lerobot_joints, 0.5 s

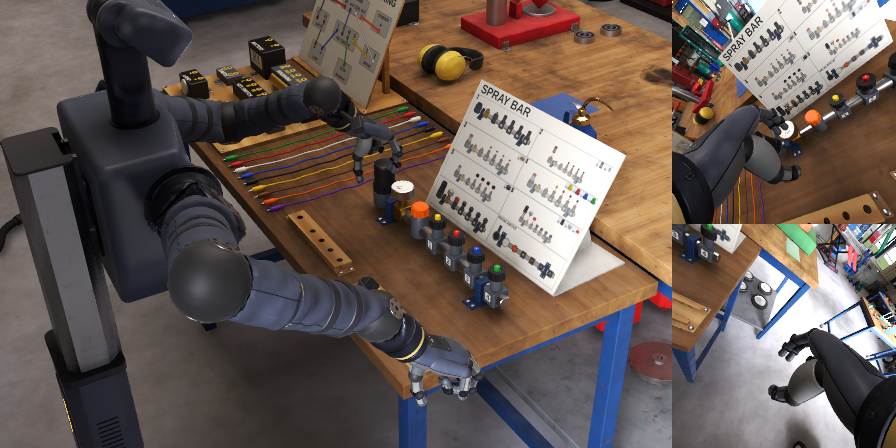R joints 35 120 -69 132 47 -24 63, 337 -467 982, 1 1 -100, 98 -18 0, 48, tips 15 15 125, 24 78 125, 6 78 126, -10 40 66, -21 39 59. L joints 56 29 -52 114 32 -102 59, 540 105 1029, 1 0 -100, -100 -3 -1, 60, tips 15 -9 125, 24 -84 125, 6 -84 125, -10 -40 66, -21 -39 59. Torso joints 739. Base. Camera -232 -1348 1985, 35 76 -55, 89 -45 -5
{"right_j1.pos": 35.2, "right_j2.pos": 119.8, "right_j3.pos": -68.9, "right_j4.pos": 132.4, "right_j5.pos": 47.0, "right_j6.pos": -24.5, "right_j7.pos": 63.2, "right_grip.pos": 50, "right_thumb_x.pos": 15.2, "right_thumb_y.pos": 15.3, "right_thumb_z.pos": 124.7, "right_index_x.pos": 23.7, "right_index_y.pos": 78.1, "right_index_z.pos": 125.4, "right_middle_x.pos": 6.4, "right_middle_y.pos": 78.3, "right_middle_z.pos": 125.6, "right_ring_x.pos": -9.6, "right_ring_y.pos": 40.3, "right_ring_z.pos": 65.7, "right_little_x.pos": -21.0, "right_little_y.pos": 39.4, "right_little_z.pos": 59.3, "left_j1.pos": 56.0, "left_j2.pos": 28.9, "left_j3.pos": -52.2, "left_j4.pos": 114.5, "left_j5.pos": 32.3, "left_j6.pos": -102.1, "left_j7.pos": 59.1, "left_grip.pos": 63, "left_thumb_x.pos": 15.3, "left_thumb_y.pos": -8.8, "left_thumb_z.pos": 124.6, "left_index_x.pos": 23.6, "left_index_y.pos": -83.8, "left_index_z.pos": 125.1, "left_middle_x.pos": 6.1, "left_middle_y.pos": -84.0, "left_middle_z.pos": 125.4, "left_ring_x.pos": -10.3, "left_ring_y.pos": -40.2, "left_ring_z.pos": 65.7, "left_little_x.pos": -21.4, "left_little_y.pos": -38.9, "left_little_z.pos": 59.5, "t1.pos": 739.5, "forward.pos": 0.0, "left.pos": 0.0, "turn_left.pos": 0.0}

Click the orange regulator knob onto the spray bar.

{"right_j1.pos": 35.2, "right_j2.pos": 119.6, "right_j3.pos": -68.8, "right_j4.pos": 132.2, "right_j5.pos": 47.0, "right_j6.pos": -24.5, "right_j7.pos": 63.1, "right_grip.pos": 49, "right_thumb_x.pos": 14.9, "right_thumb_y.pos": 15.7, "right_thumb_z.pos": 124.9, "right_index_x.pos": 23.6, "right_index_y.pos": 77.4, "right_index_z.pos": 125.4, "right_middle_x.pos": 6.3, "right_middle_y.pos": 78.3, "right_middle_z.pos": 125.6, "right_ring_x.pos": -9.7, "right_ring_y.pos": 40.5, "right_ring_z.pos": 65.7, "right_little_x.pos": -20.7, "right_little_y.pos": 39.4, "right_little_z.pos": 59.3, "left_j1.pos": 59.1, "left_j2.pos": 42.6, "left_j3.pos": -51.4, "left_j4.pos": 131.1, "left_j5.pos": 45.2, "left_j6.pos": -104.9, "left_j7.pos": 65.3, "left_grip.pos": 63, "left_thumb_x.pos": 15.4, "left_thumb_y.pos": -8.8, "left_thumb_z.pos": 124.7, "left_index_x.pos": 23.6, "left_index_y.pos": -84.0, "left_index_z.pos": 125.1, "left_middle_x.pos": 6.1, "left_middle_y.pos": -84.2, "left_middle_z.pos": 125.4, "left_ring_x.pos": -10.4, "left_ring_y.pos": -40.4, "left_ring_z.pos": 65.5, "left_little_x.pos": -20.6, "left_little_y.pos": -38.9, "left_little_z.pos": 59.6, "t1.pos": 739.6, "forward.pos": 0.0, "left.pos": 0.0, "turn_left.pos": 0.0}
